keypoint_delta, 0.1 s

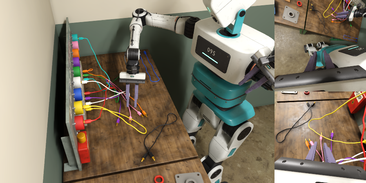R -30 892 932, -4 88 -46, -100 0 8, 28. L 421 614 742, -23 91 34, -48 -41 78, 28. Base. Camera 953, 0 65 76, 100 0 0

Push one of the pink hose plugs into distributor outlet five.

R497509498502500501502500499 L500500500498498503502502496 B500500500
